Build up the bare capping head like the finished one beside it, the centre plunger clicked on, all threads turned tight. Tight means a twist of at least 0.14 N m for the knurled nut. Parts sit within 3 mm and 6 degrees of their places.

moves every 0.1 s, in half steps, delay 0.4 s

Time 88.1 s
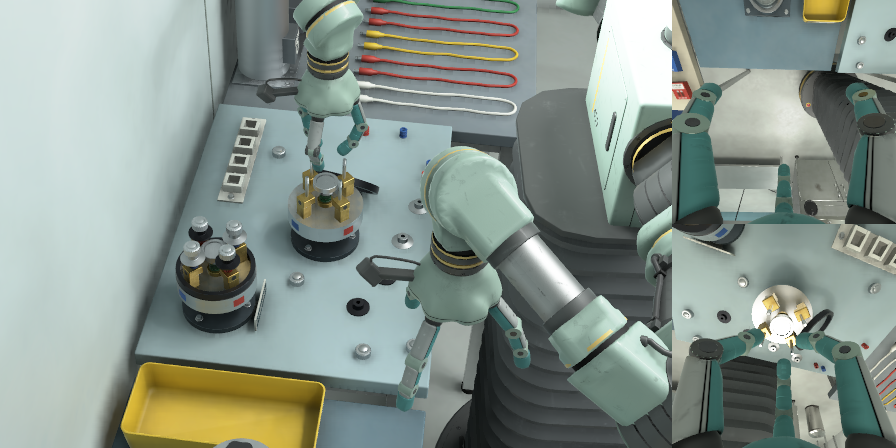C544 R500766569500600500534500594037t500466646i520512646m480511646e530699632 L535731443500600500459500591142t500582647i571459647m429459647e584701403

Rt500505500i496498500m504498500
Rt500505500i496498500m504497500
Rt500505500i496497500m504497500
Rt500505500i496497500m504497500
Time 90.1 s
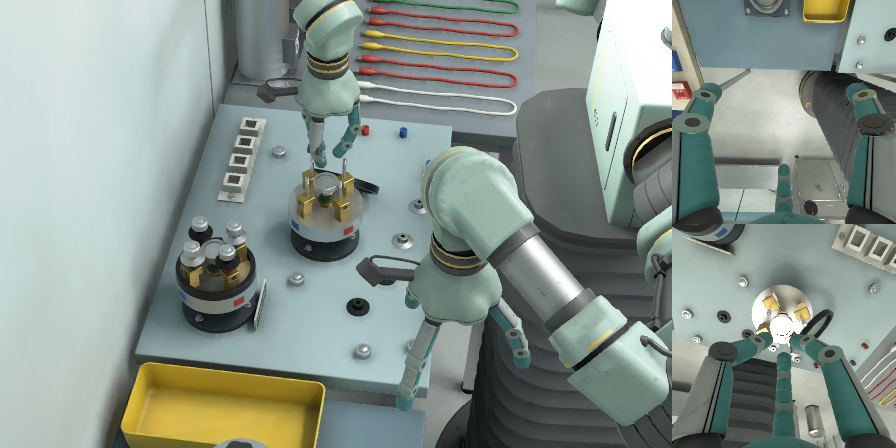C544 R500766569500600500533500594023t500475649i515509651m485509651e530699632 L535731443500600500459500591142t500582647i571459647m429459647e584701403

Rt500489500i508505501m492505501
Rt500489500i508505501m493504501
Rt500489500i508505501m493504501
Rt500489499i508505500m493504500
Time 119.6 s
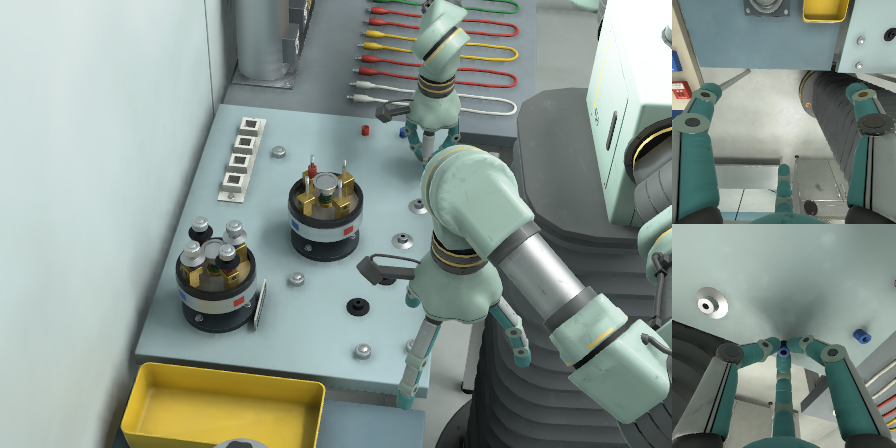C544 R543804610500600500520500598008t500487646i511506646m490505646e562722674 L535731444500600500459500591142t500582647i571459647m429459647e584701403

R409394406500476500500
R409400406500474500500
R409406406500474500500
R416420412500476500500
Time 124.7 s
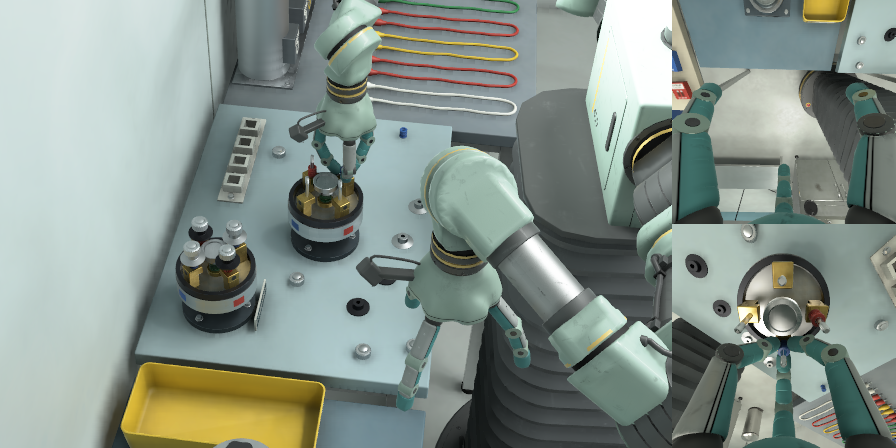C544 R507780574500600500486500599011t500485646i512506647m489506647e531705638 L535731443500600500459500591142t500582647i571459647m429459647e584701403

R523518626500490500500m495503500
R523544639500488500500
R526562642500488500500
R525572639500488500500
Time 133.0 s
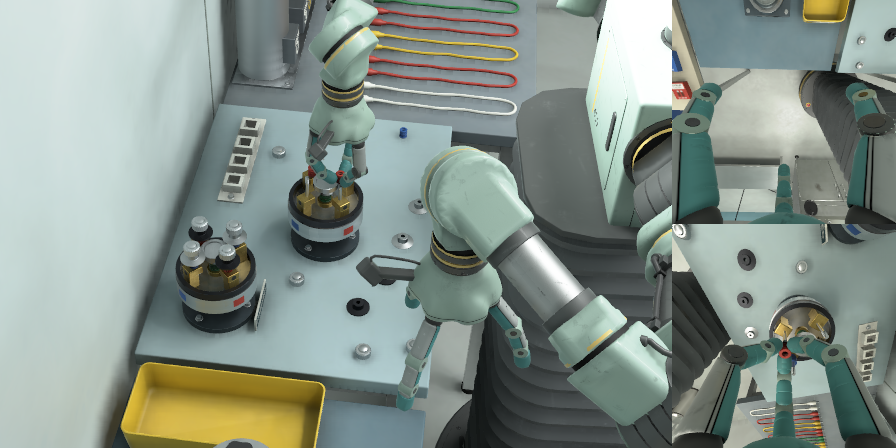C544 R506773561500600500439500579008t500489646i511507646m489507646e528698626 L535731443500600500459500591142t500582647i571459647m429459647e584701403

R504544501
R501546503
R501536503
R501522503
R504508501
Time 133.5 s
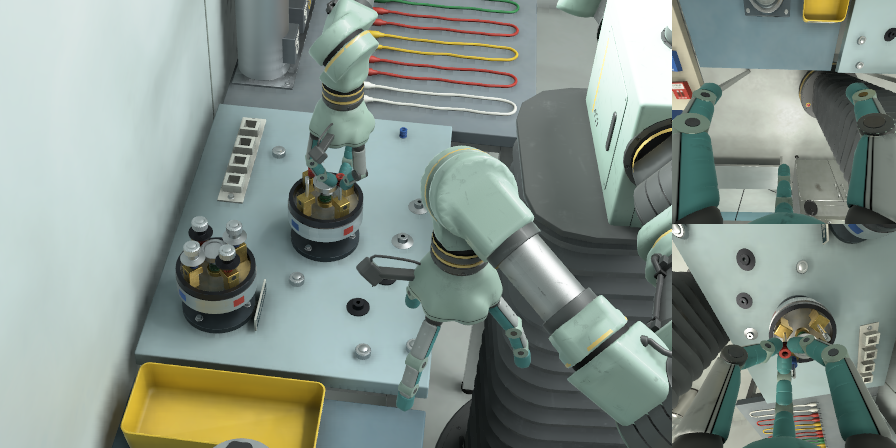C544 R506775561500600500439500579008t500489646i511507646m489507646e527700626 L535731443500600500459500591142t500582647i571459647m429459647e584701403

hold
hold
hold
R501498503
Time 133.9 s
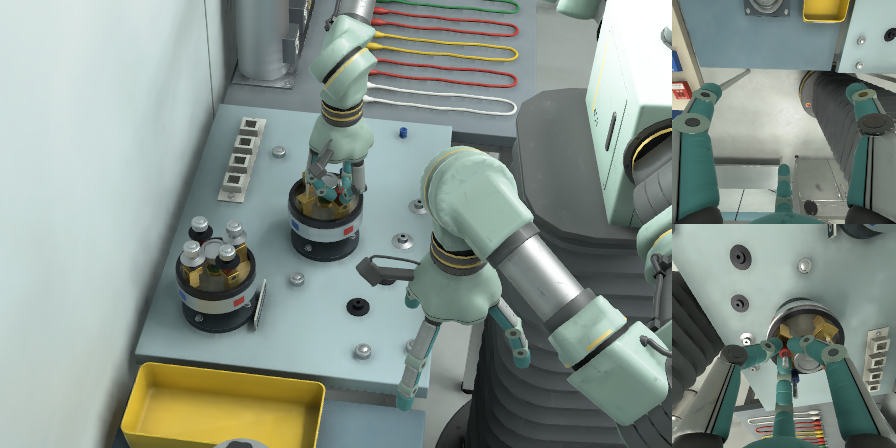C544 R506781561500600500439500579008t500489646i511507646m489507646e526704626 L535731443500600500459500591142t500582647i571459647m429459647e584701403

Rm512492493
Rt500505498i494496497m506496497
R501496503t500501500i499500500m501500500
R503482503t500499500i501501500m499501500
R503460503t500497500i502501500m498502500
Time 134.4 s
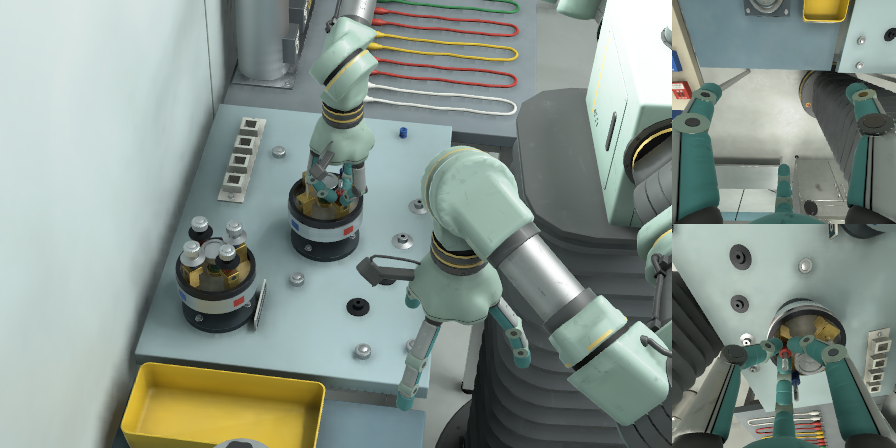C544 R506782561500600500439500579008t500489646i511507646m489507646e526704626 L535731443500600500459500591142t500582647i571459647m429459647e584701403

R504432508t500496499i503502499m497502499
R509406518t500490500i507504500m493504500
R519408544m494503500
R534430581t500494500
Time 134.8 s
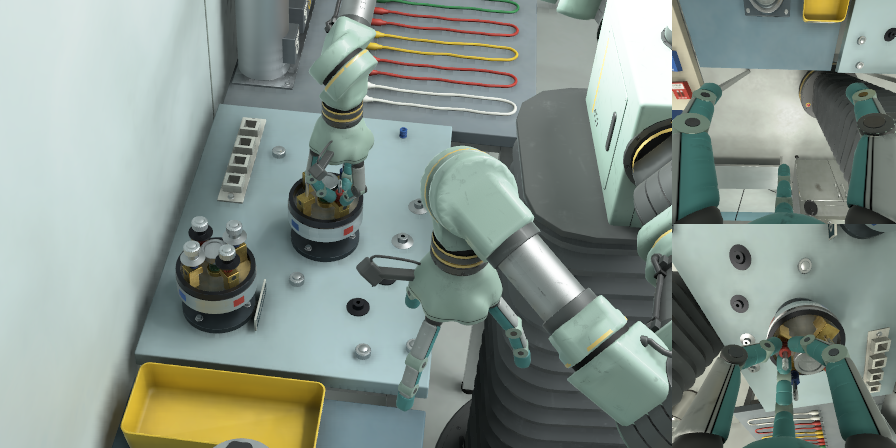C544 R506782561500600500439500579011t500488647i512507647m488507647e526704626 L535731443500600500459500591142t500582647i571459647m429459647e584701403

R548468615
R555504637
R557532644
R558548642
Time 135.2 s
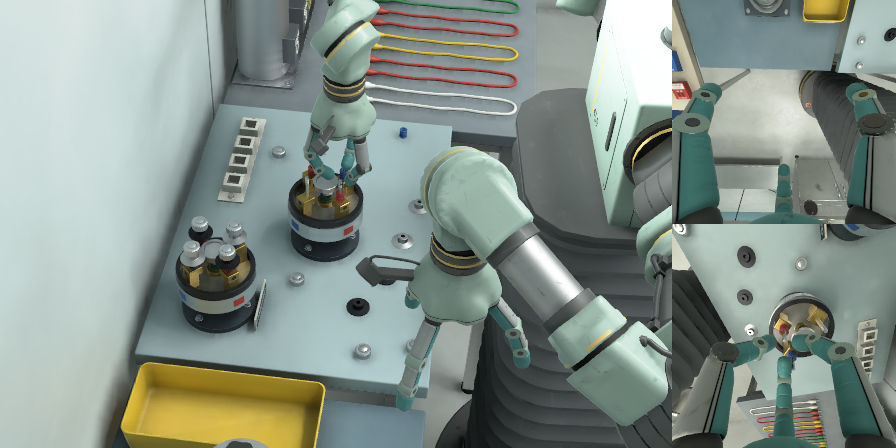C544 R506769563500600500439500579025t500480647i518510646m482511646e529696629 L535731443501600500459500591142t500582647i571459647m429459647e584701403

R557560637
R556566635
R555572632
R553576632
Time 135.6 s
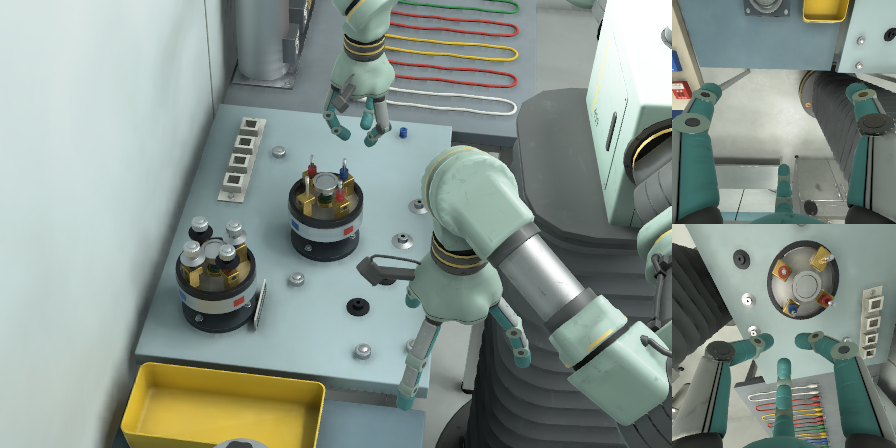C544 R514767583500600499439500579029t500478646i520512646m481511646e539694647 L535731444500600500459500591142t500582647i571459647m429459647e584701403

R553580630
R551584625
R546584613
R540580594
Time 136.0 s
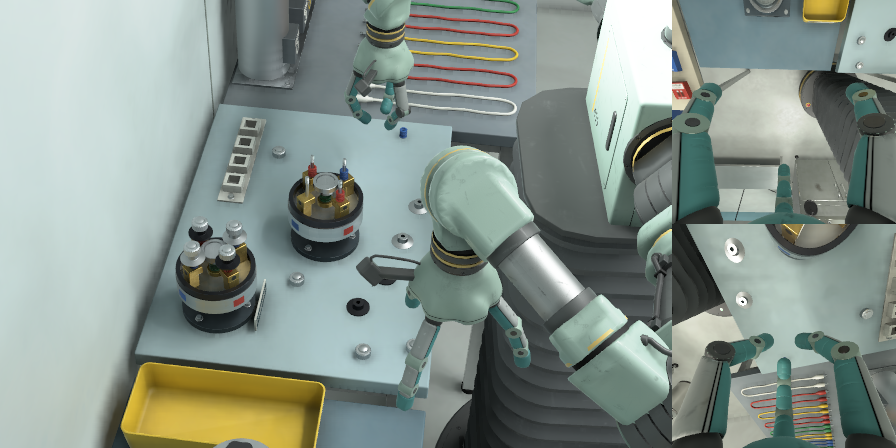C544 R522778604500600499439501579029t500478646i520512646m481511646e553701666 L535731443500600500459500591142t500582647i571459647m429459647e584701403

R528568567
R518554540
R509538518
R504524506
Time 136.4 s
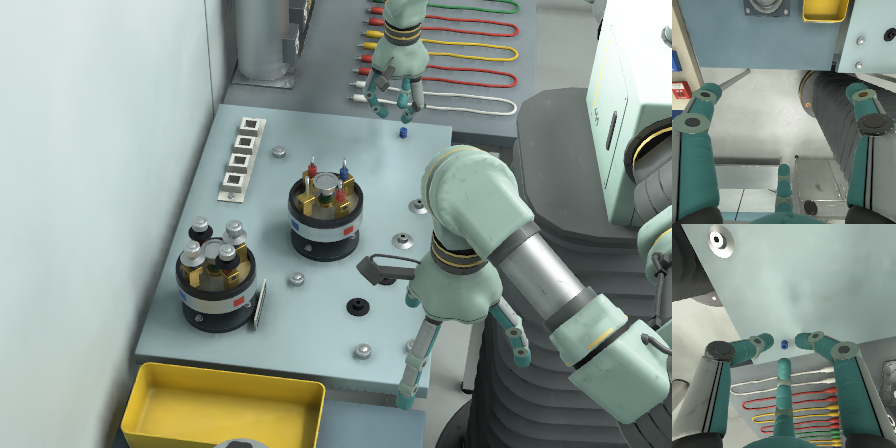C544 R531791625500600499439501579029t500478646i520512646m481511646e570709679 L535731444500600500459500591142t500582647i571459647m429459647e584701403

R502514501
hold
hold
hold
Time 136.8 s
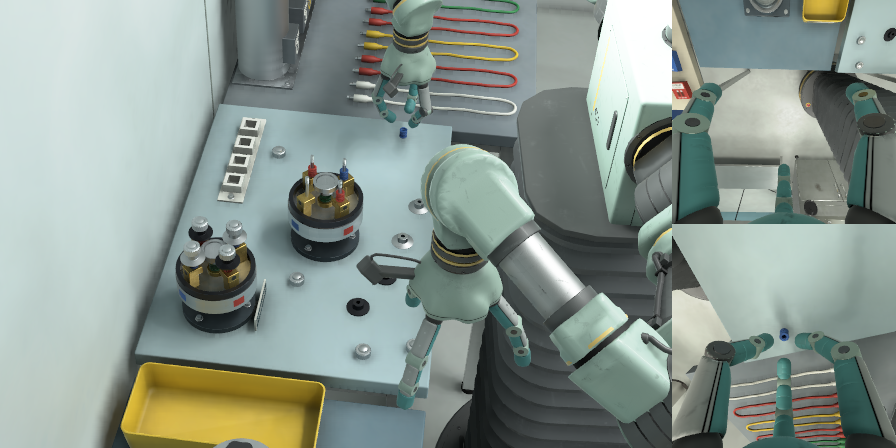C544 R534801634500600499438501579029t500478646i520512646m481511646e577714682 L535731444500600500459500591142t500582647i571459647m429459647e584701403

hold
hold
hold
R501498498
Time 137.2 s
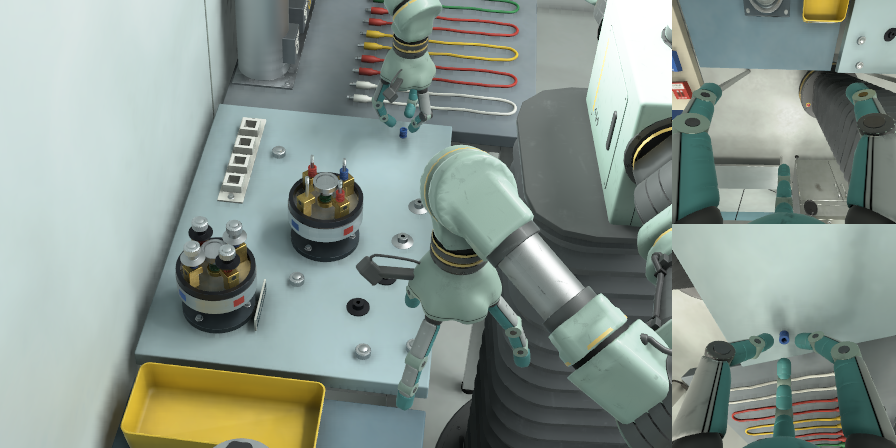C544 R534804634500600500439500579029t500478646i520512646m481511646e577715682 L535731444500600500459500591142t500582647i571459647m429459647e584701403

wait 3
R501516496t500504500i497498500m503498500e485500493
R501532496i496497500
R501538496t500505500m504498500
R501530498t500505500i496497500m504498500
Rt500504500i496498500m504498500
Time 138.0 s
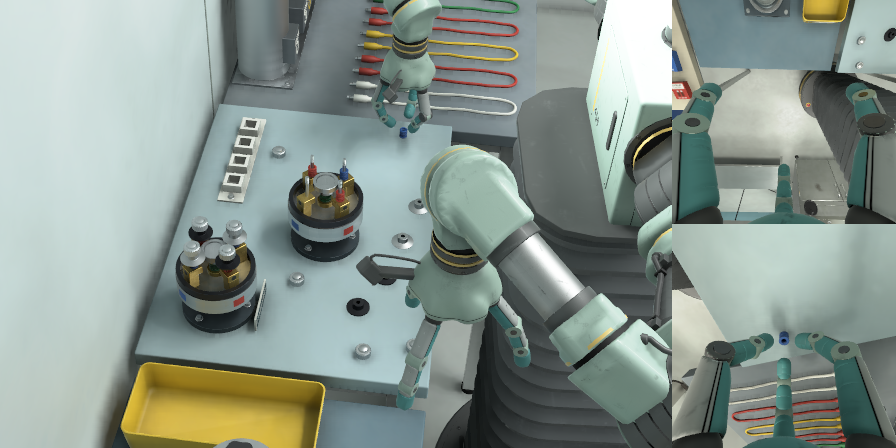C544 R534804633500600500439500579029t500478646i520512646m481511646e576715682 L535731444500600500459500591142t500582647i571459647m429459647e584701403

Rt500505500i496498500m504498500
Rt500505500i495498500m504497500
R502498501t500505500i495498500m504497500
Rt500501500i499499500m501499500
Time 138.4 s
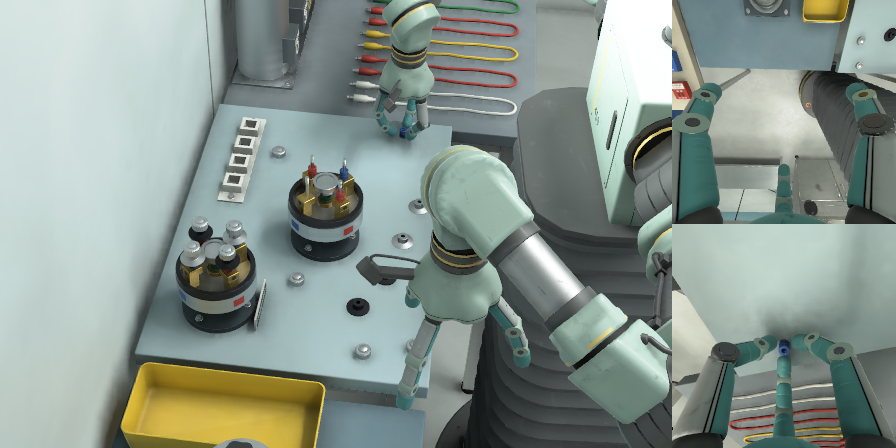C544 R534809633501600500439501579019t500483646i516509647m484509646e574717681 L535731444500600500459500591142t500582647i571459647m429459647e584701403

Rt500504497i494496496m506496496
Rt500508495i489493493m511494493
R502498501t500511494i486492491m514492491
R502492501t500510495m513493493
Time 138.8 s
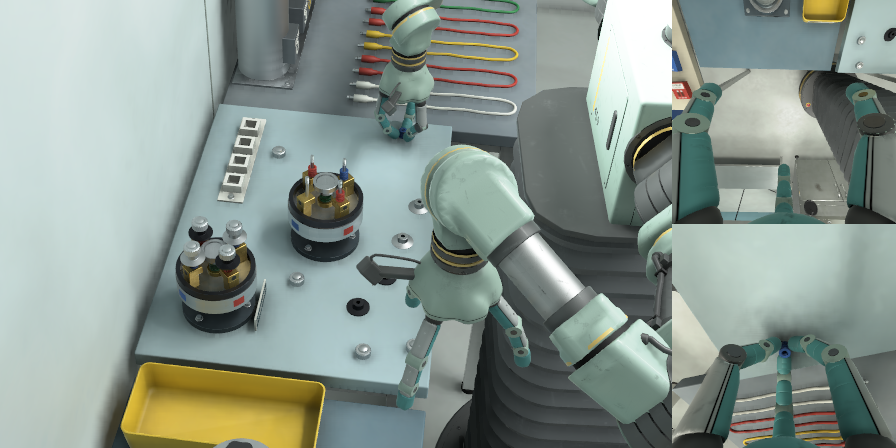C544 R534810633500600500439500579011t500488647i512507647m488507647e573717680 L535731444500600500459500591142t500582647i571459647m429459647e584701403

R502486501i487494492m512493493
R497468491500498500500i487494493
R487448475500494500500
R471426448500488500500
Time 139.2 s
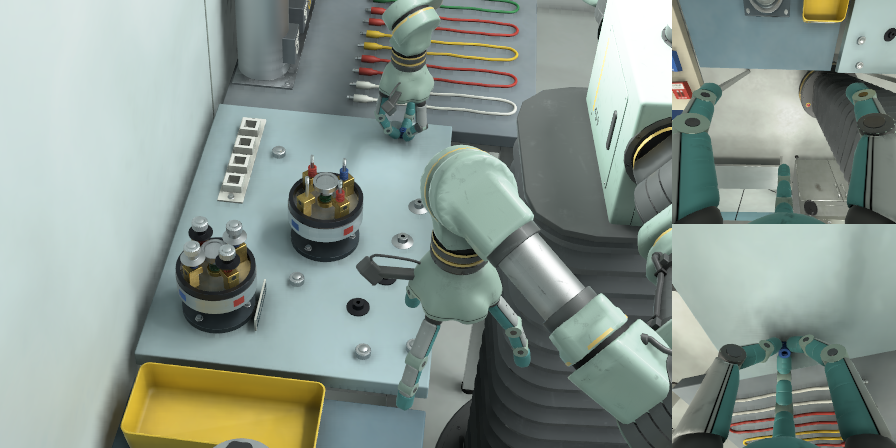C544 R534810633500600500439500579009t500489646i511506646m489507646e573717680 L535731444500600500459500591142t500582647i571459647m429459647e584701403

R455414420500484500500
R442410398500478500500
R435412385500476500500
R433414380500474500500
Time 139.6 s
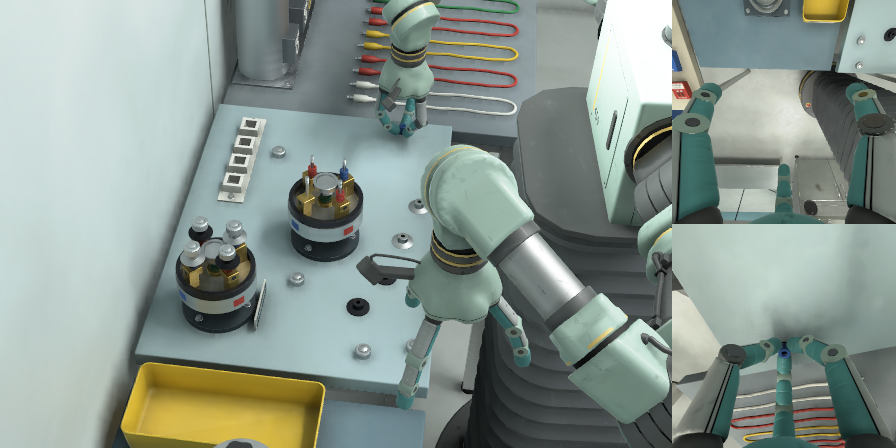C544 R533806632500600500438500578008t500489646i511506646m489507646e573716680 L535731444500600500459500591142t500582647i571459647m429459647e584701403

R432418378500474500500
R432420376500474500500
R430426375500474500500
R430428375499474502500
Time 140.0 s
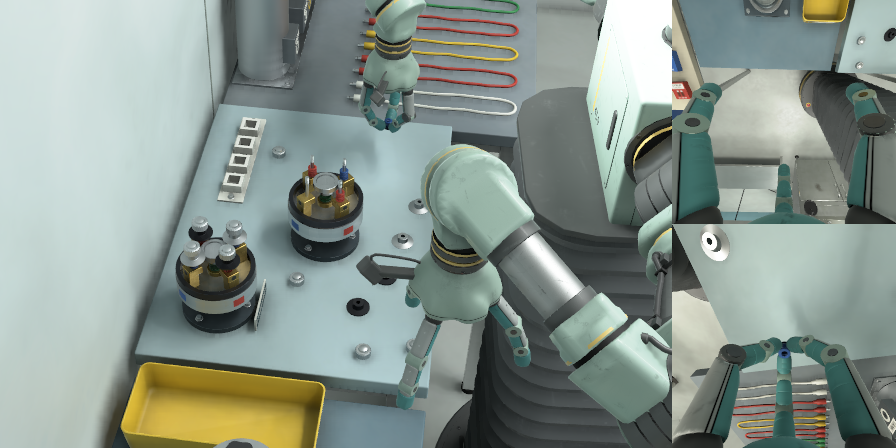C544 R525793617500600500430500571008t500489646i511506646m489507646e561709673 L535731444500600500459500591142t500582647i571459647m429459647e584701403

R429430373499472502500
R431434373499472502500
R430438375500472500500
R437450386498476499500
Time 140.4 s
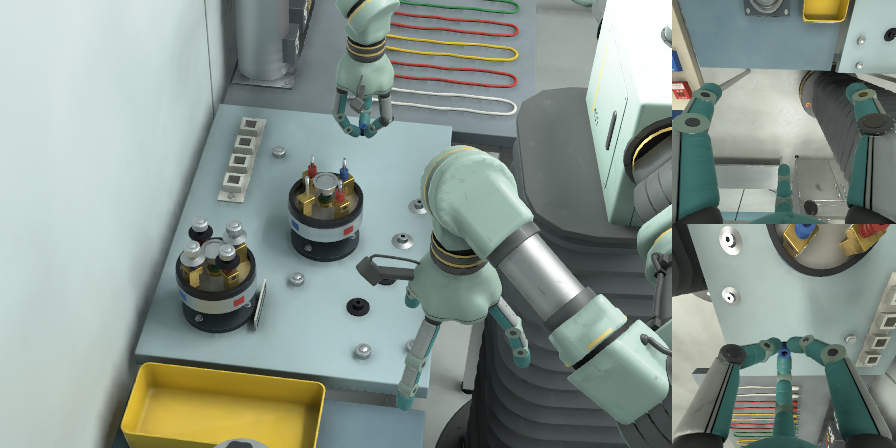C544 R513780598501600500420500560008t500489646i511506646m489507646e545701657 L535731444500600500459500591142t500582647i571459647m429459647e584701403

R445464401498480499500
R461484428497484501500
R476506458
R491518482
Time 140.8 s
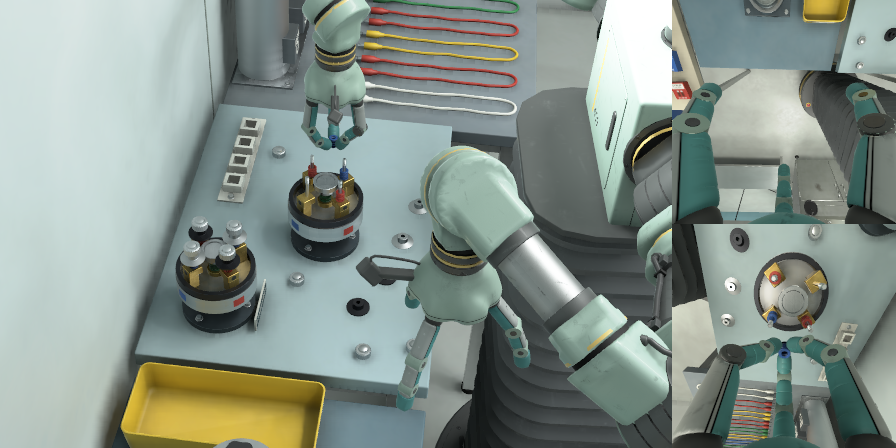C544 R501769577500600501412500547008t500489646i511506646m489507646e533694637 L535731443500600500459500591142t500582647i571459647m429459647e584701403

R499520497m511492493
R501514503
hold
hold
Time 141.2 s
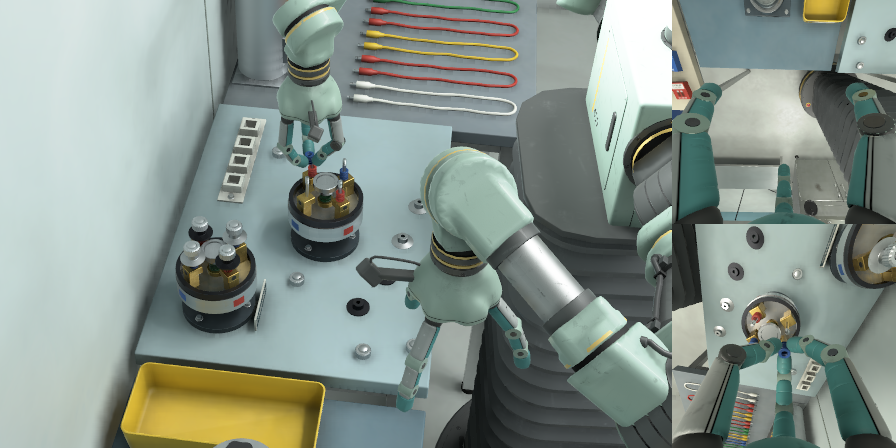C544 R493766563501600500408501538008t500489646i511506646m489507646e528693623 L535731443500600500459500591142t500582647i571459647m429459647e584701403

hold
hold
hold
hold
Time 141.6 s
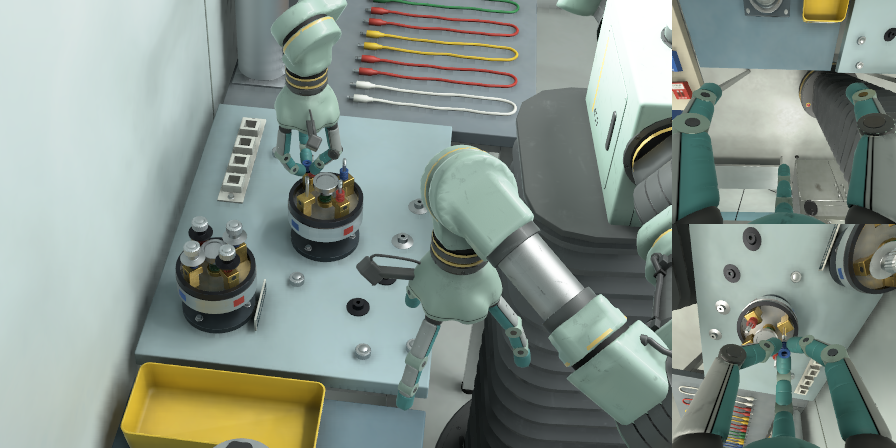C544 R493769562500600500407500537008t500489646i511506646m489506646e527695622 L535731444500600500459500591142t500582647i571459647m429459647e584701403

hold
hold
R503496503
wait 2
R503506503
R503512503
R503518503
R503516503
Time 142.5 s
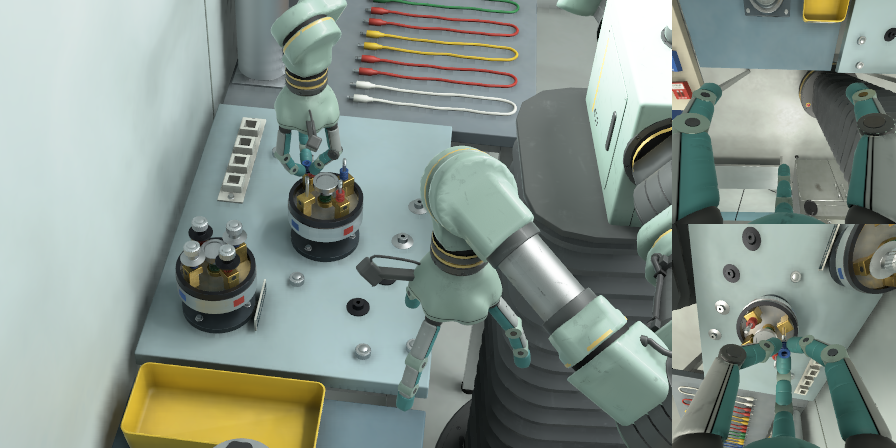C544 R493769562500600500407500538008t500489646i511506646m489506646e527695622 L535731443500600500459500591142t500582647i571459647m429459647e584701403

R503514503
R503512503
Ri488493493m512493493
hold
